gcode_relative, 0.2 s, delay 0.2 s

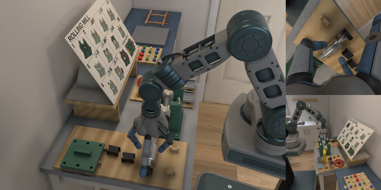R 390 250 73, 0 0 -100, 98 20 0, 55, tips 0 -36 158, 124 0 138, 0 37 157, -124 0 138. Base. Camera 156 875 849, 30 -71 -63, -92 -39 0

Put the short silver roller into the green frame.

G91 G1 X-0.2 Y0.3 Z-12.2 A0.0 B0.0 C0.0 S53.7
